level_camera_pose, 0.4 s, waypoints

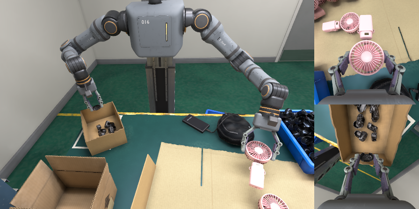R -339 533 678, 8 100 4, -90 9 -42, 39. L 343 557 386, -26 79 -55, -91 -1 42, 84. Camera 660, -3 62 78, 100 5 0
R415633420508600504410509458039 L586639346474579445409499542084

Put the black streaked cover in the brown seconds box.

R417651420510599505411511455029 L586639346473579445409499542074
